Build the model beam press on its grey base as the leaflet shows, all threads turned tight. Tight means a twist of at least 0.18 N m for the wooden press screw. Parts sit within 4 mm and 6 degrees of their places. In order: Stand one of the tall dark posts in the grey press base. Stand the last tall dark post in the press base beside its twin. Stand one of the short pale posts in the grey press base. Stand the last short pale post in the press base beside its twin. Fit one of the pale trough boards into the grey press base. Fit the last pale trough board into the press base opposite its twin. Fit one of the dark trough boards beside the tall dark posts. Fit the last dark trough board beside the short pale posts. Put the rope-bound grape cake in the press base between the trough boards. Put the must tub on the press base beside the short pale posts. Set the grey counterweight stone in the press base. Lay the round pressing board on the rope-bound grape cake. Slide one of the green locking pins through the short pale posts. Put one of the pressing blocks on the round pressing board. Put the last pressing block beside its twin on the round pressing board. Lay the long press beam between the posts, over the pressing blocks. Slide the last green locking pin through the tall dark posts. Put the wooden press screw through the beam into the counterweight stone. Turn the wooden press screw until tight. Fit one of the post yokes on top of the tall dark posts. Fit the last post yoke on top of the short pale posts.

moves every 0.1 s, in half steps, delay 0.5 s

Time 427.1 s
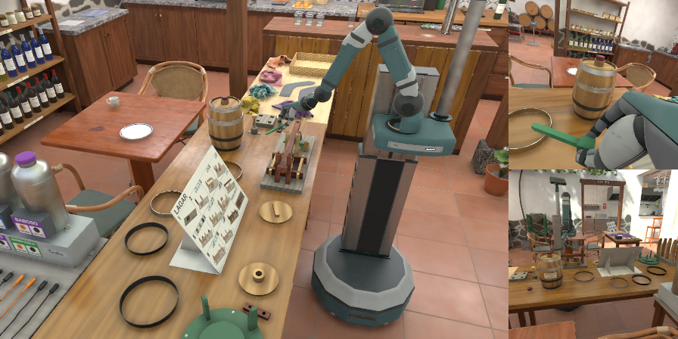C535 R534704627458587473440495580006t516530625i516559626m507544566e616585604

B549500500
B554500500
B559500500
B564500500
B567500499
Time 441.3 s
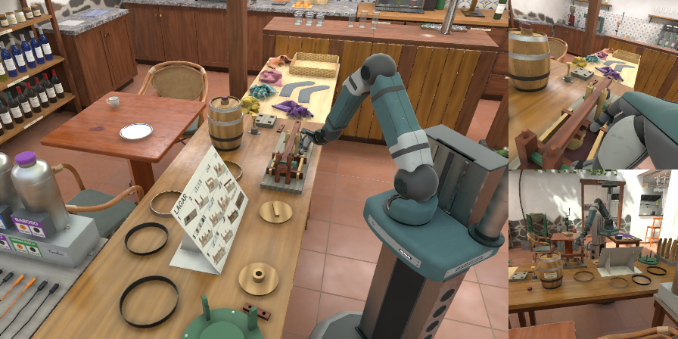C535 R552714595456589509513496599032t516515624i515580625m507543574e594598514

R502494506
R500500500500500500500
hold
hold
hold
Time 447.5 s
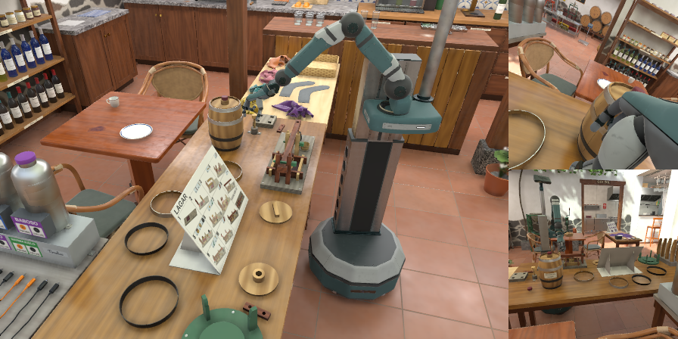C535 R499703658482596477413495549032t516514624i515580625m507543574e601597651

B493502497
hold
hold
hold
hold
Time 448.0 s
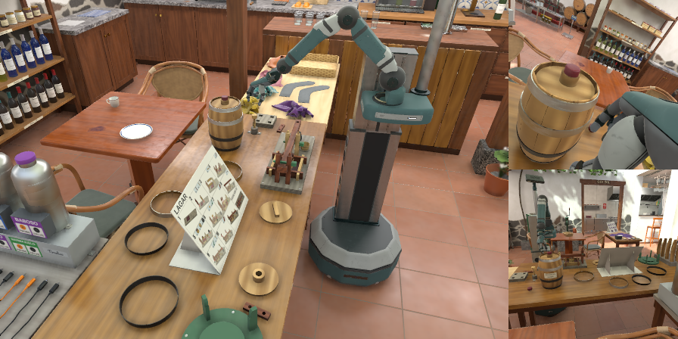C535 R502703691480596479417495556032t516514624i515580625m507543574e603597673

hold
hold
hold
B500500500
B500500492
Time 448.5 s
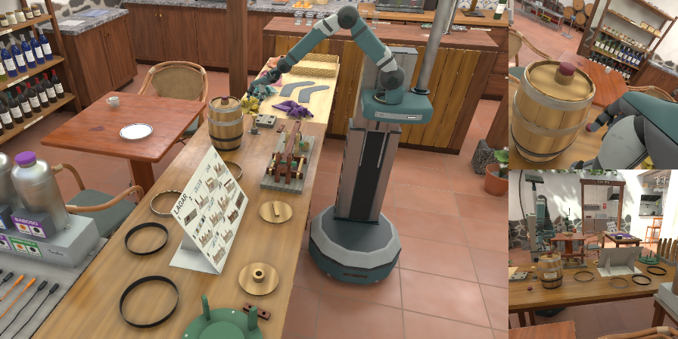C535 R502703691480596479417495556032t516514624i515580625m507543574e603597673

B501500478
R499500502 B502500468
B502500470
B501500484
R500500498
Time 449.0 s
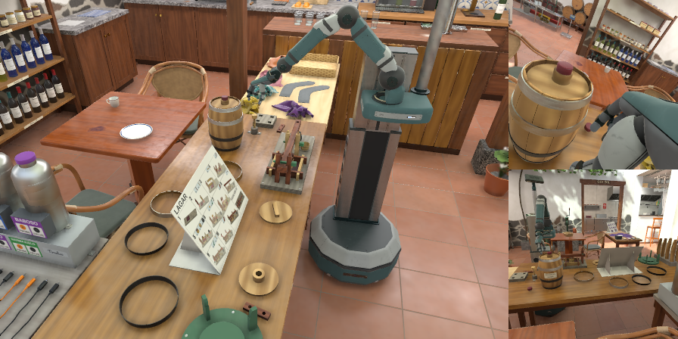C535 R502703692480596479417495556032t516514624i515580625m507543574e603597673

hold
hold
hold
hold
hold
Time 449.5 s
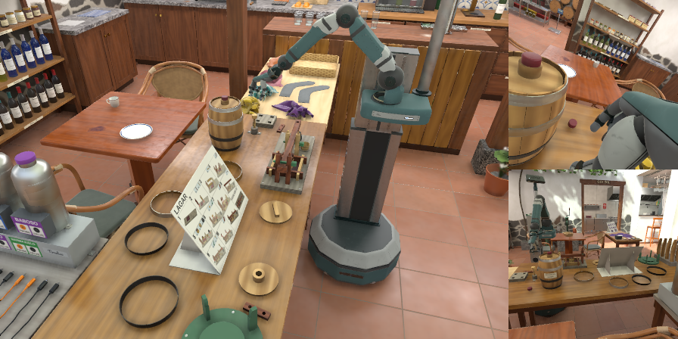C535 R504703705478596481422495563032t516514624i515580625m507543574e603597677

R496524511507492495500
R491550525514484488500
R488562532517480485500
R488564534517480485500
R492562533517480487500
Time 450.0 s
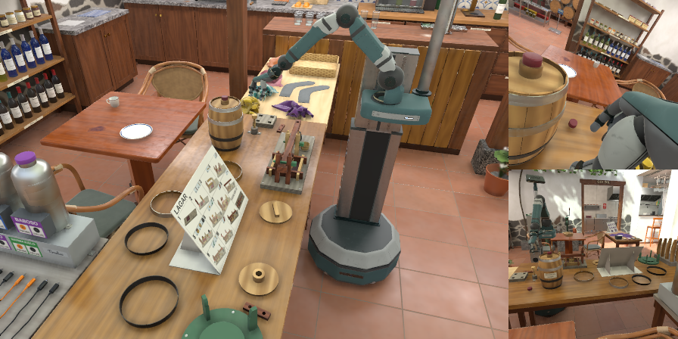C535 R504703704478596481422495563032t516514624i515580625m507543574e603597677

R494558533517480487500
R493548529514482488500
R494538521510486492500
R498520512
R501504504502498498500
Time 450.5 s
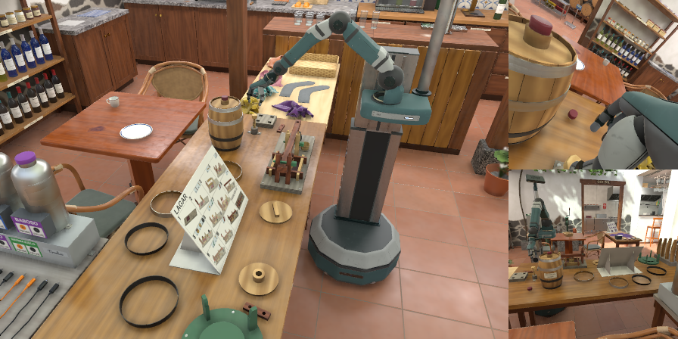C535 R502717711492599491413497549032t516514624i515580625m507543574e594608683

R502500502
hold
R500502498
R505512485500498500500
R509524473500496500500
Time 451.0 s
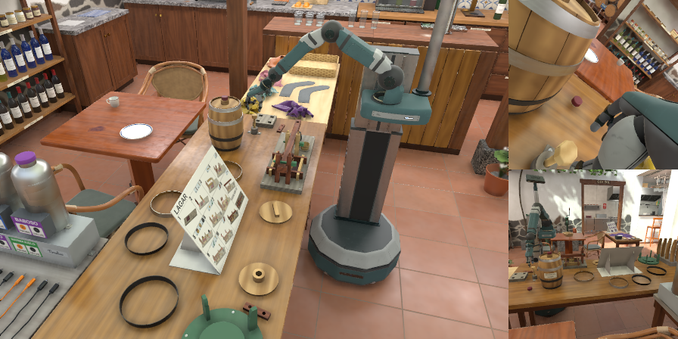C535 R501727717500600500407500538032t516514624i515580625m507543574e590616686

R506530479
R501530492
R500526500
R500520500
R500510498
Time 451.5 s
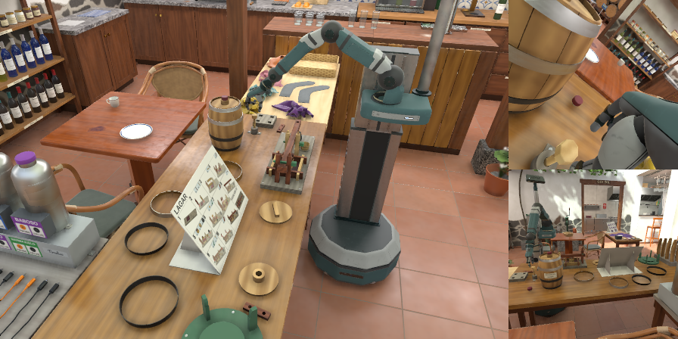C535 R502729716501600500407501537032t516514624i515580625m507543574e589616685

hold
R500500500
hold
hold
hold
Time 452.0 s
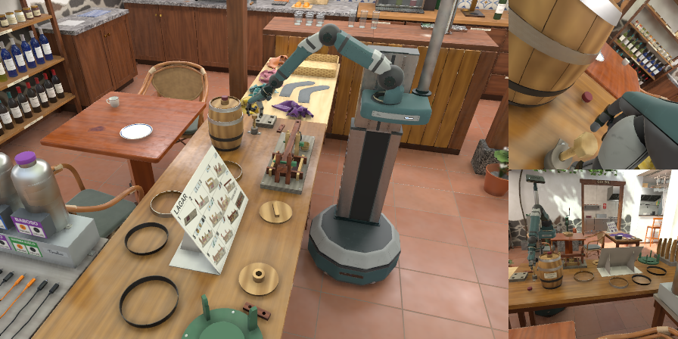C535 R502736714501600500407501536032t516514624i515580625m507543574e587620685

Rt500506500i500495500
hold
Ri500495500
Rt500504500i500496500
Ri500496500
Rt500503500i500496500
Rt500504500i500496500
Rt499504500i499496500
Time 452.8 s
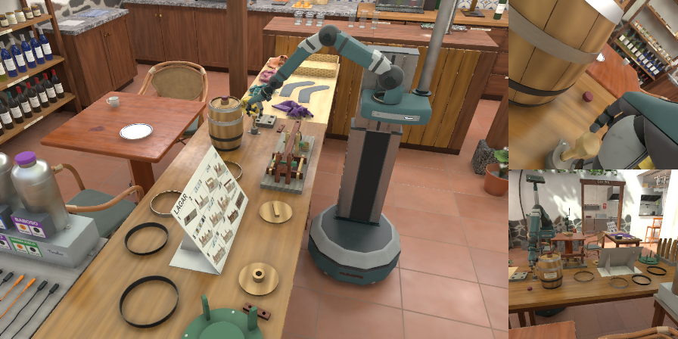C535 R502736714500600500407500536025t516519624i515575625m507543574e587620685

Rt499504500i499496500
Rt499500500i500499500
Rt500504499i501495499m500500499
Rt501510498i502490498m500500497
Rt502513497i502488497
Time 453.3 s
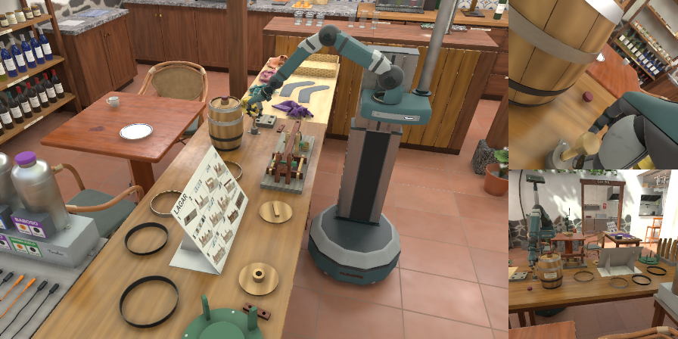C535 R502736714500600500407500536018t516524624i515570625m507543574e587620685

Rm500500497
R500492500t501513497i501487497m500500497
R500478500m500500497
R504458499m500500497
R511442494m500500497
